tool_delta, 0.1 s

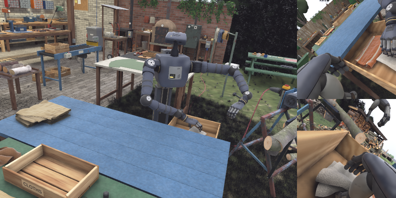R 492 927 1647, 41 91 -9, 88 -42 -21, 57, tips 15 11 125, 21 82 126, 4 83 125, -12 83 122, -27 85 109. L 731 739 1577, -21 97 -15, 77 26 58, 52, tips 15 -13 124, 21 -80 125, 4 -81 125, -12 -81 122, -28 -83 109. Base. Camera 1621, 3 38 93, 100 -9 0

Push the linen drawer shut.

R500500499499500500499t500500500i500500500m500500500r500500500l500500500 L500500500500500500501t500501500i500500500m500500500r500500500 B500500500
